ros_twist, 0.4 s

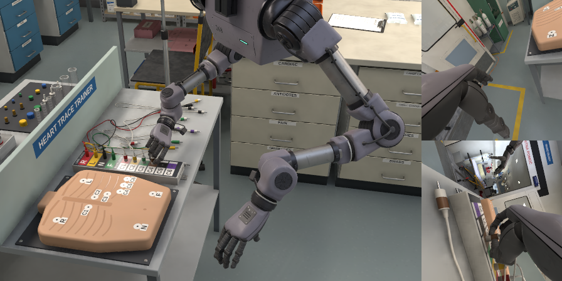R 289 -185 45, 69 9 -72, 27 89 37, 0, tips 8 39 108, 22 57 112, 5 45 63, -12 44 55, -28 40 51. L 329 383 141, 0 0 -100, -100 0 0, 96, tips 15 12 123, 26 -105 124, 5 -106 125, -16 -106 122, -40 -102 103. Base. Camera 852 1061 1044, -45 -69 -56, -83 55 -1

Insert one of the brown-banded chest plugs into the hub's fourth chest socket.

right_twist: {linear: {x: -0.004, y: -0.009, z: -0.013}, angular: {x: 0.04, y: 0.01, z: 0.00}}
right_gripper: {position: 0.000}
right_thumb: {thumb_x: 0.000, thumb_y: 0.000, thumb_z: 0.000}
right_index: {index_x: 0.000, index_y: 0.000, index_z: 0.000}
right_middle: {middle_x: 0.000, middle_y: 0.000, middle_z: 0.000}
right_ring: {ring_x: 0.000, ring_y: 0.000, ring_z: 0.000}
right_little: {little_x: 0.000, little_y: 0.000, little_z: 0.000}
left_twist: {linear: {x: 0.000, y: 0.000, z: 0.000}, angular: {x: 0.00, y: 0.00, z: 0.00}}
left_gripper: {position: 0.096}
left_thumb: {thumb_x: 0.000, thumb_y: 0.000, thumb_z: 0.000}
left_index: {index_x: 0.000, index_y: 0.000, index_z: 0.000}
left_middle: {middle_x: 0.000, middle_y: 0.000, middle_z: 0.000}
left_ring: {ring_x: 0.000, ring_y: 0.000, ring_z: 0.000}
left_little: {little_x: 0.000, little_y: 0.000, little_z: 0.000}
cmd_vel: {linear: {x: 0.000, y: 0.000}, angular: {z: 0.000}}
